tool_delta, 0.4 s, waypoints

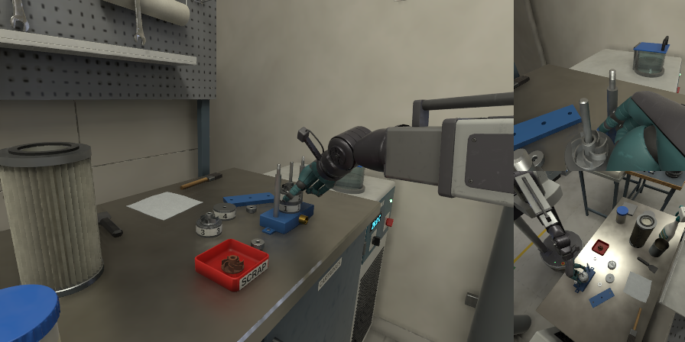R 98 243 703, -59 77 26, 41 0 91, 40, tips 14 6 122, 15 88 122, 6 35 85, -9 31 76, -18 32 68. Base. Camera 319, 1 26 96, 100 -4 0

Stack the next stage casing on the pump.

R521488447500500500499t500500500i500501500m500501502r500500502l500501503 B500500500
